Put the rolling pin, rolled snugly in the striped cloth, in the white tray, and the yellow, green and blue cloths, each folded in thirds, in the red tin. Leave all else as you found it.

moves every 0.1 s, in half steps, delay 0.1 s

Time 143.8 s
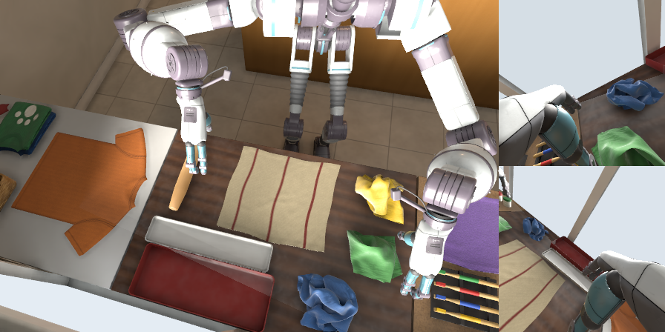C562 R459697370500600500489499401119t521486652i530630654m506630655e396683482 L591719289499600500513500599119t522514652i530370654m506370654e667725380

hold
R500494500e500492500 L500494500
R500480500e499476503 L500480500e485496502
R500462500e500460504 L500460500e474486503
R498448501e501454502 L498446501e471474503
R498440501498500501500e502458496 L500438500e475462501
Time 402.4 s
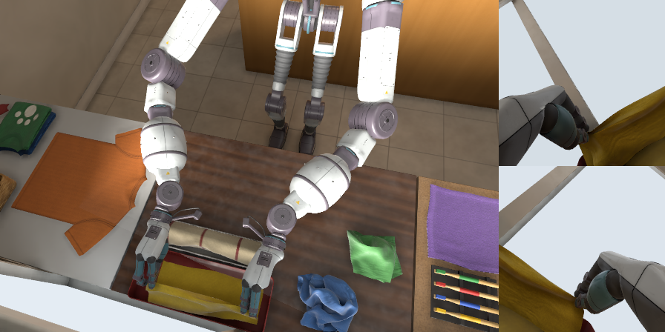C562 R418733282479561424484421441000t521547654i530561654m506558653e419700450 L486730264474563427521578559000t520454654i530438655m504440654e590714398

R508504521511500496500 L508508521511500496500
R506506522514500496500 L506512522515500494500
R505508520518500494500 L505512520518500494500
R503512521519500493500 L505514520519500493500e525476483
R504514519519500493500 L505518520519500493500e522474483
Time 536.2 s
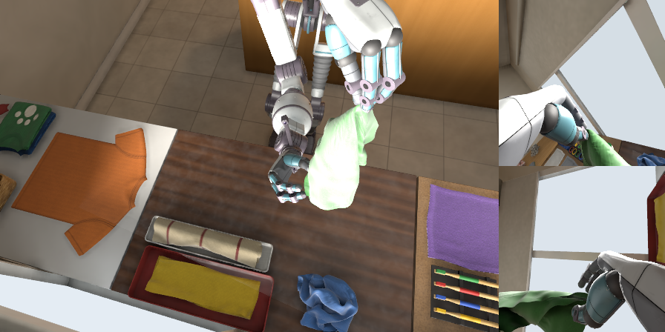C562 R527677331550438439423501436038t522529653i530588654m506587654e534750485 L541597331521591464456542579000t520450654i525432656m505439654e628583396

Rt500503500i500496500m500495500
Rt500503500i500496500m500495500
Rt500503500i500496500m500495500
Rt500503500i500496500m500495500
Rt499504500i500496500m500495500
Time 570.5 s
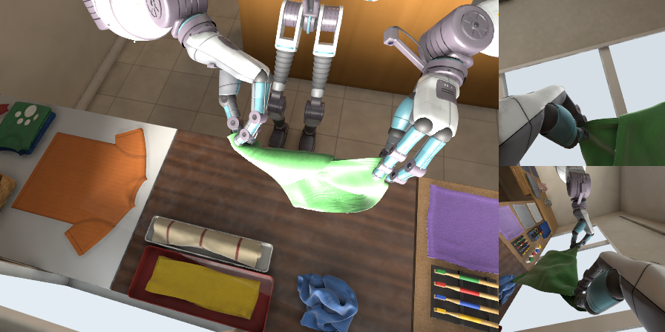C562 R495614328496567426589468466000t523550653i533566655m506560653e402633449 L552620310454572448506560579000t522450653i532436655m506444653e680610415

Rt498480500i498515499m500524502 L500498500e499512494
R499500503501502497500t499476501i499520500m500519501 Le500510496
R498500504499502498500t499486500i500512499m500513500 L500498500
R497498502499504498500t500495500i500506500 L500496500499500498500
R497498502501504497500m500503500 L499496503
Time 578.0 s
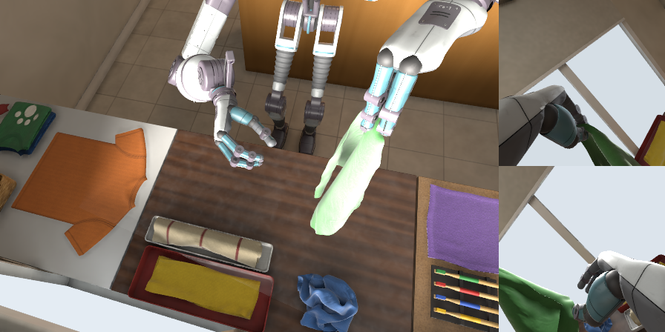C562 R502660346581519445445493417034t522531653i530585655m506586654e429729473 L543596320477588458561547563000t522450653i532436655m506443653e668606406

R500502477501476490500 L501498502503536501500
R501504478502476492500 L501500502503534501500
R504504479502478492500 L499498503503532501500
R502502480500480493500 L498498501502530499500e491512489
R502504483500482493500 L498500501502528499500
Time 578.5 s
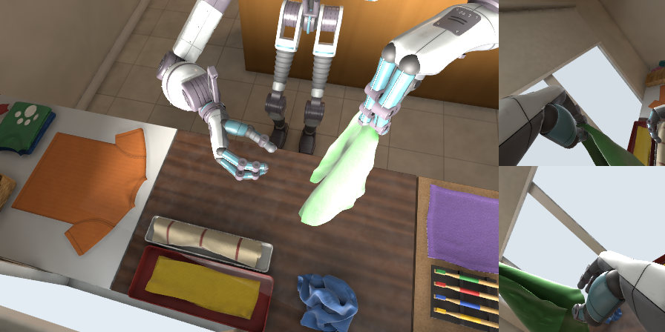C562 R503661340592513464464499407034t522531653i530585655m506586654e420720470 L543596321465588469578546542000t521450653i532437655m506443653e668612403

R501502486501484495500 L499498503503524501500
R502502487502488496500e488480491 L499500503503518501500
R501500490501492497500e491482492 L500500500502514499500
hold
R499502498 L500500500500504500500
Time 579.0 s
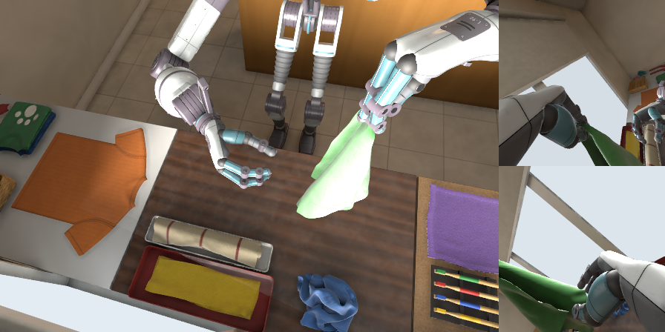C562 R504661338596511473473500404034t522531653i530585655m506586654e417716468 L543596321461589475584545530000t521450653i532437655m506443653e666614401

L499498503
hold
R500500500500498500500
R500500500
hold
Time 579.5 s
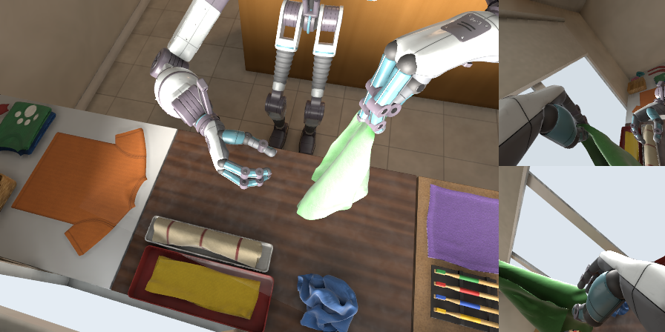C562 R504661338596511474474500404034t522531653i530585655m506586654e417716468 L543596322461589475584546530000t521450653i532437655m506443653e665614401

hold
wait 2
R501498502
R503498501
hold
hold
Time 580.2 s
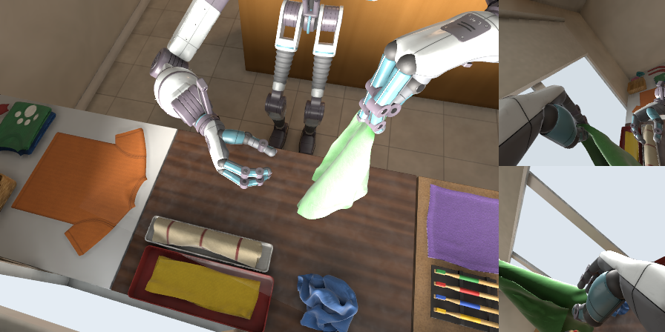C562 R504661338596510474474500403034t522531653i530585655m506586654e417716468 L543596322461589475584546530000t521450653i532437655m506443653e665614401

hold
hold
hold
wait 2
R512502497499498498500
R526504492499496498500
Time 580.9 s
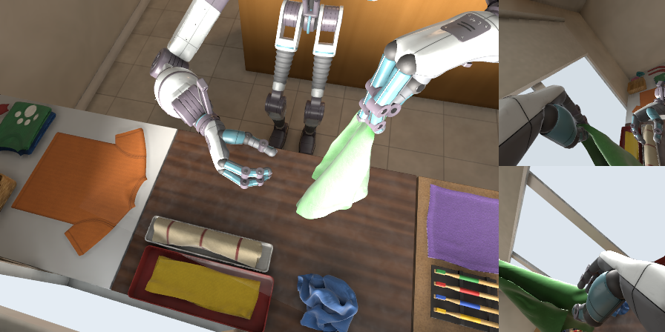C562 R504661338596510474474500403034t522531653i530585655m506586654e418716467 L543596322461589475584546530000t521450653i532437655m506443653e665614401

R540506489499494498500
R545504486499494498500
R549506485501492497500
R548504486501494497500
R546504487499494498500
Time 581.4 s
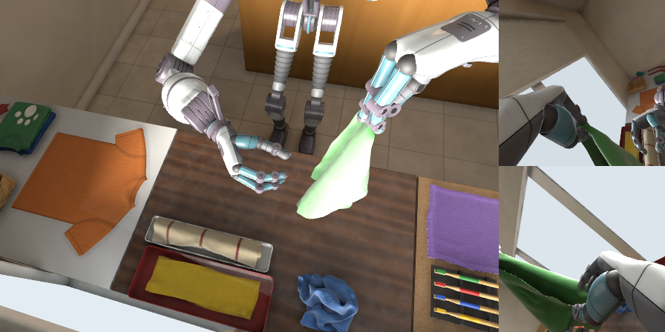C562 R513662336597509479479500402034t522531653i530585655m506586654e423717462 L543596321461589475584546530000t521450653i532437655m506443653e665614401

R542504489499496498500
R541504490
R539504491500498500500
R540502493500498500500
R538502494
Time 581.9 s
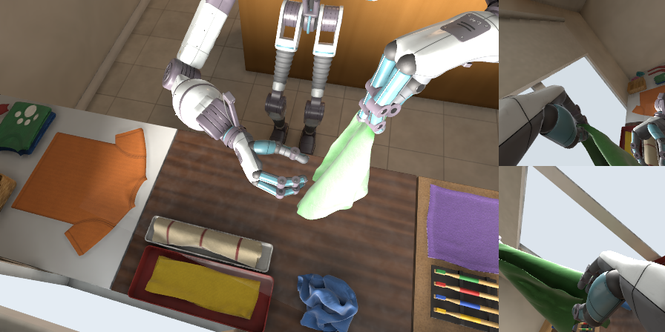C562 R524663333598507482482500402034t522531653i530585655m506586654e429718457 L543596322461589475584546530000t521450653i532437655m506443653e665614401

R535504496
R529502495500498500500
R523502496
R519500496e507500492
R513502499e502500496
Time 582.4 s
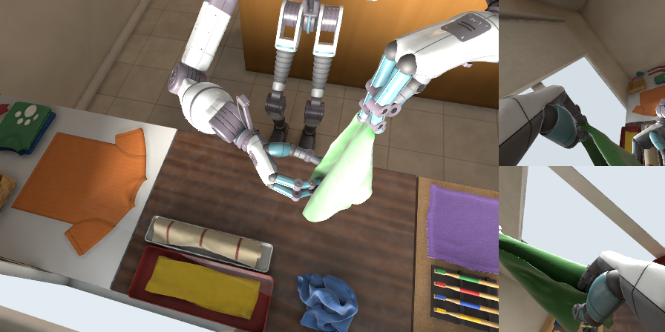C562 R533663332598507484484500401034t522531653i530585655m506586654e435719453 L543596321461589475584546530000t521450653i532437655m506443653e665614401

R504500500
hold
hold
hold
hold
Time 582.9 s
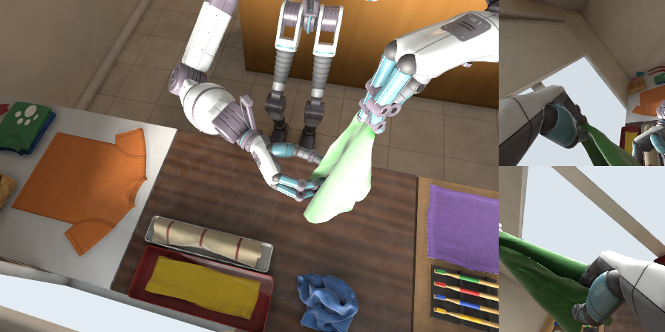C562 R534663332598507484484500401034t522531653i530585655m506586654e435719453 L543596322461589475584546530000t521450653i532437655m506443653e665614401

hold
hold
hold
hold
hold
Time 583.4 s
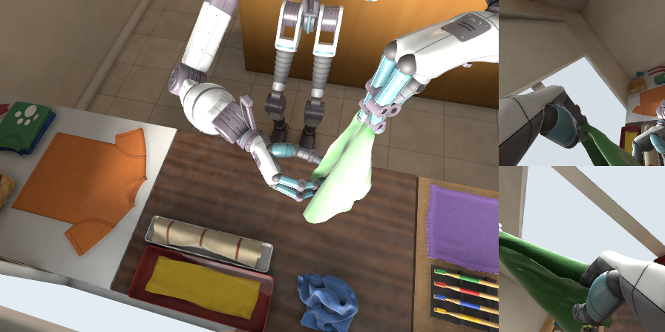C562 R534664332598507484484500401034t522531653i530585655m506586654e435719453 L543596322461589475584546530000t521450653i532437655m506443653e665614401

hold
hold
hold
hold
hold
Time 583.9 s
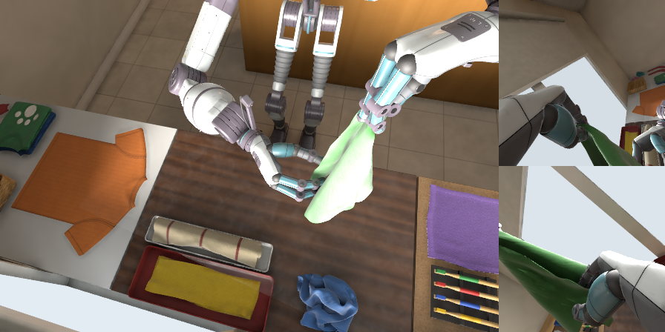C562 R534664332598507484484500401034t522531653i530585655m506586654e435719453 L543596322461589475584546530000t521450653i532437655m506443653e665614401

hold
hold
hold
hold
hold
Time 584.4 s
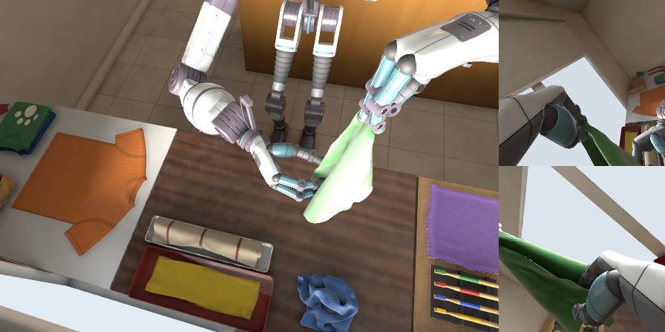C562 R534664332598507484484500401034t522531653i530585655m506586654e435719453 L543596322461589475584546530000t521450653i532437655m506443653e665614401

hold
hold
hold
hold
Rt500502500i500498500m500498500
R501500497t500505500i500495500m500495500
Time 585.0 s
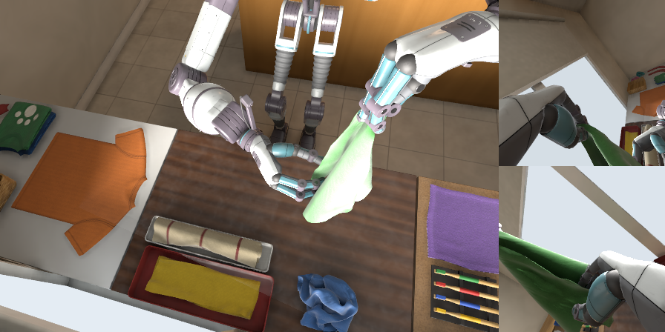C562 R534664332598507484484500401034t522531653i530585655m506586654e435719453 L543596322461589475584546530000t521450653i532437655m506443653e665614401

R500500496i500495500
R499500494t500504500i500495500m500495500
R500500496t500503500i500495500m500495500
R500500496t500503500i500495500m500495500
Rt499504500i500495500m500495500
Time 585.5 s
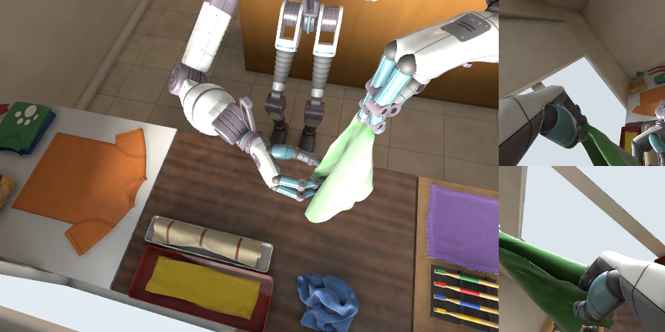C562 R534664331598507484484500401021t522537653i530577655m506578654e435719452 L543596321461589475584546530000t521450653i532437655m506443653e665614401

Rt499504500i500494500m500495500
Rt500504500i500494500m500495500
Rt500504500i500494500m500495500
Rt500504500i500494500m500495500
Rt500504500i500494500m500495500
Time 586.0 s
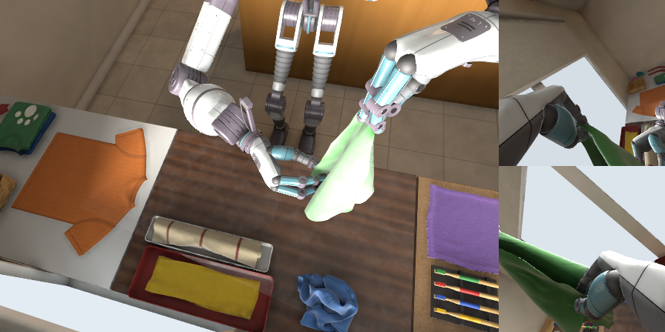C562 R534664330598507484484500401005t521543653i530568655m506569655e435719452 L543596322461589475584546530000t521450653i532437655m506443653e665614401

Rt500504500i500494499m500495500
Rt500505500i500494499m500495500
Rt500505500m500495500
Rt500506500m500495500
Rt500503499m500499500
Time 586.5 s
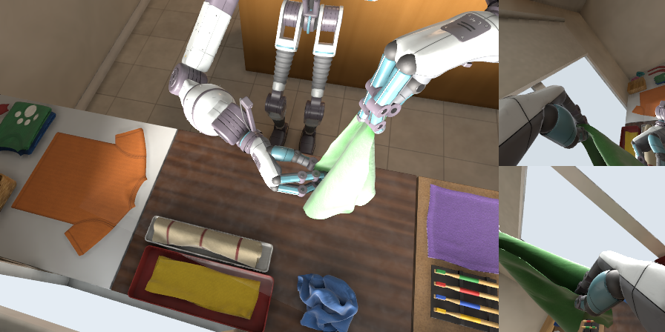C562 R534664330598507484484500401000t521546654i530564655m506563655e435719452 L543596322461589475584546530000t521450653i532437655m506443653e665614401

Rt501516495i499489496m500495497
Rt503527490i498482493m501491495
Rt504534486i498478490m501489494
hold
hold
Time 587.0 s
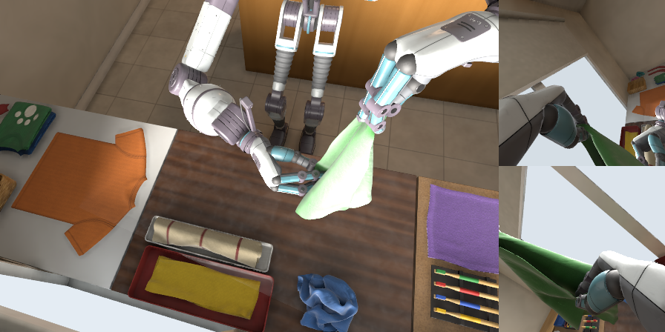C562 R534664330598507484484500401000t521548654i530562655m506562654e435719452 L543596322461589475584546530000t521450653i532437655m506443653e665614401

hold
Rm501490495
hold
hold
hold
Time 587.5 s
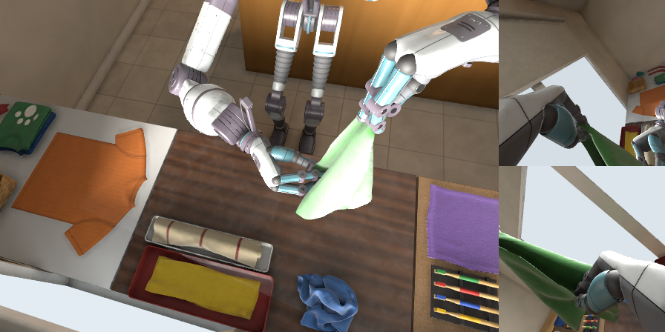C562 R534664330598507484484500401000t521548654i531562655m505561654e435719452 L543596322461589475584546530000t521450653i532437655m506443653e665614401

hold
hold
hold
hold
hold
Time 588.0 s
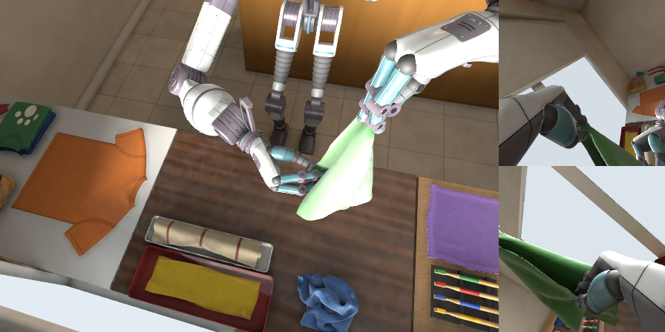C562 R534664330598507484484500401000t521548654i531562655m505561654e435719452 L543596322461589475584546530000t521450653i532437655m506443653e665614401

hold
hold
hold
hold
R489500504500502504500 L499506503502496499500
R477498509502502511500 L500512504503492498500
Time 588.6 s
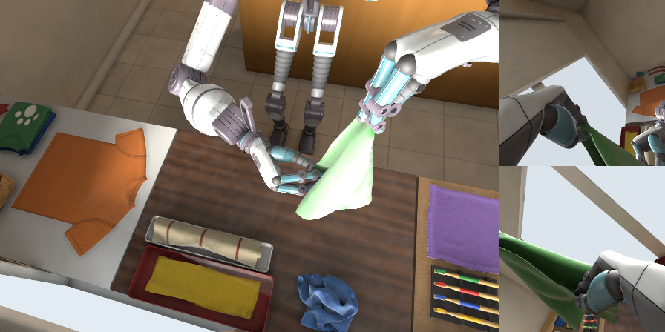C562 R534664330598507484484500401000t521548654i531562655m505561654e435719452 L543596322461589475584546530000t521450653i532437655m506443653e665614401

R468496512503502517500 L500516507505488497500
R464494514503502521500 L501516509505486497500
R460496514504502523500 L501520509505484497500
R456496516505502525500 L502522508507482496500
R454496517503502526500 L502524511507482496500
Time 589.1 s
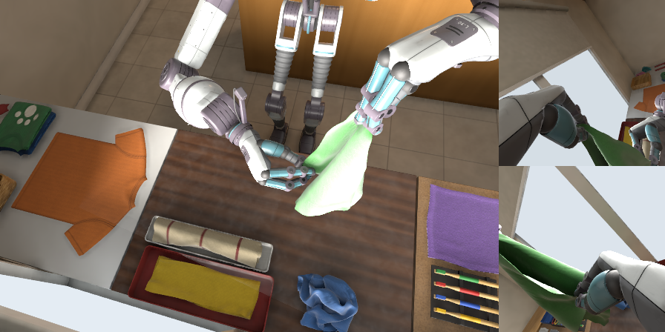C562 R526664333596521482482500402000t521548654i531562655m505561654e427713453 L543600323465590475581542540000t521450653i532437655m506443653e667613403

R452496516504502528500 L502524511507480496500e510486513
R453496518504502528500 L500526512507480496500e511484515
R453494518505502529500 L501526513507480496500
R453496518505502529500 L503528512509482495500
R454496517505502529500 L503530512507482496500
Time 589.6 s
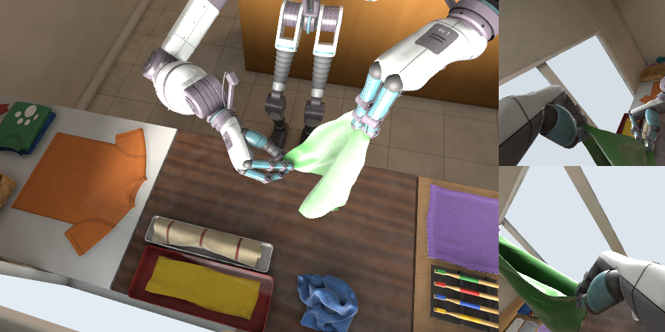C562 R514664337588543481479499402000t521549654i531562655m505561654e416702455 L543606326472593475574537556000t522449653i532437655m506443653e670610406

R457496518504502528500e462448506 L502532511507482496500
R460494519504502528500 L500534512507482496500
R459492521504502528500 L499534514507484496500
R458492524505502529500 L498536517507484496500
R460492527506502531500t504531487 L497540518507482496500
